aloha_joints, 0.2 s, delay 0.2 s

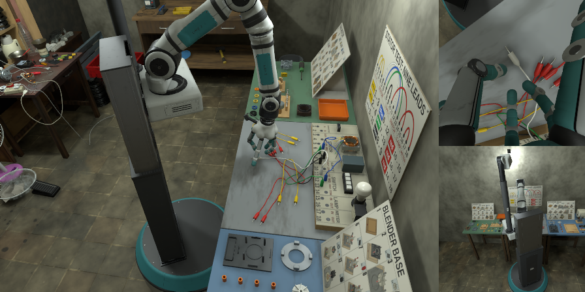R joints 21 47 124 5 17 -6, 393 -121 79, -11 7 -99, 93 -34 -13, 36, tips 0 -26 147, 112 -36 130, 16 21 147, -15 21 147, -111 -36 131. Torso joints 840. Base. Camera -13 -1097 1017, 17 74 -66, 96 -28 -7
[0.369, 0.813, 2.168, 0.094, 0.288, -0.105, 0.23, 0.000, -0.026, 0.147, 0.112, -0.036, 0.130, 0.016, 0.021, 0.147, -0.015, 0.021, 0.147, -0.111, -0.036, 0.131, 0.840, 0.000, 0.000, 0.000]

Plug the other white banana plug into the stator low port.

[0.340, 0.879, 2.170, 0.034, 0.219, 0.000, 0.23, 0.000, -0.026, 0.147, 0.113, -0.037, 0.129, 0.016, 0.021, 0.147, -0.015, 0.021, 0.147, -0.112, -0.037, 0.130, 0.840, 0.000, 0.000, 0.000]
